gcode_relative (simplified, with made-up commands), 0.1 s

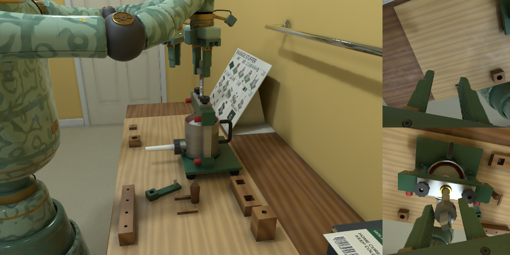R 568 -3 298, 0 0 -100, 38 -92 0, 36. L 524 298 265, 0 0 -100, -52 -85 0, 36. Base. Camera 412 -822 485, 14 91 -39, 99 -15 -1

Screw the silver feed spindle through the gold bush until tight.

T1 G91 G1 X0.2 Y0.0 Z-0.5 A0.0 B0.0 C0.0 S33.3
